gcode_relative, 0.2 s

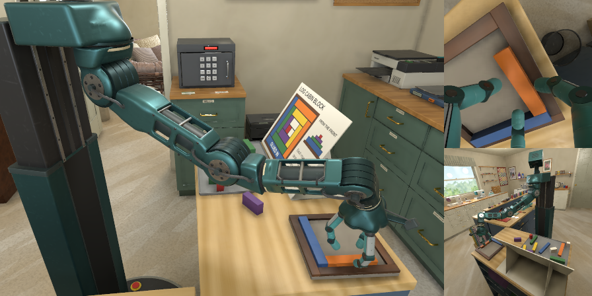R 682 -89 51, -2 4 -100, -72 -69 -1, 49, tips 0 -33 152, 29 17 153, -28 16 153. Base. Camera 476 -660 589, -16 87 -46, 98 18 0

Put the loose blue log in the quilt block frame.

G91 G1 X-15.0 Y16.9 Z14.9 A-0.4 B-0.3 C2.0 S49.2
